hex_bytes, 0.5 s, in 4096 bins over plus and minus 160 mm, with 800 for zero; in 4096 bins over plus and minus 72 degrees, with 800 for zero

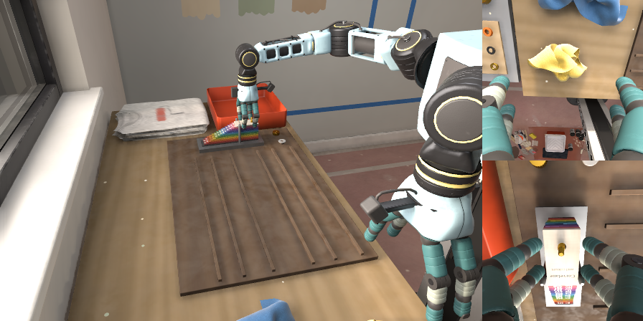R 16 539 1100, 0 100 0, 21 0 -98, 43, tips 18 -30 130, 19 29 131, -19 30 131, -19 -30 131. L 215 362 313, 0 100 0, -25 0 97, 112, tips 19 66 131, 19 -66 131, -19 -66 131, -19 66 131. Base. Camera 1434, -1 54 84, 100 1 0

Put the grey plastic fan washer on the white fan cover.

B629667BD8008008009938007F48018008008008008008008008008007FD7FD7FF800800800000800800800800800800800800800800800800800800800
